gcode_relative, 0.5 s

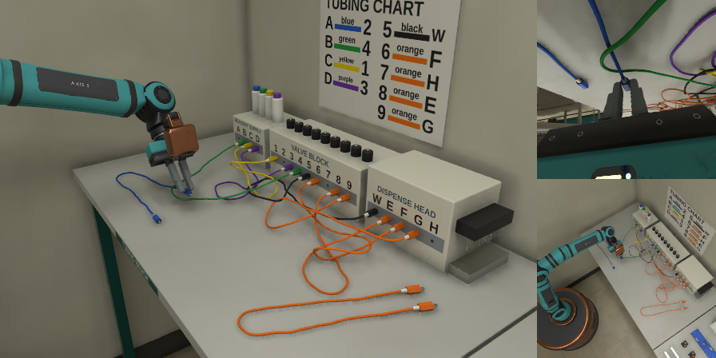R 736 -146 901, -9 -60 -80, 99 -14 0, 13. Camera 196 -1045 1384, 61 68 -42, 73 -68 -3

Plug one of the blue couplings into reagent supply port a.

G91 G1 X0.4 Y0.6 Z8.4 A0.0 B0.0 C0.0 S0.0
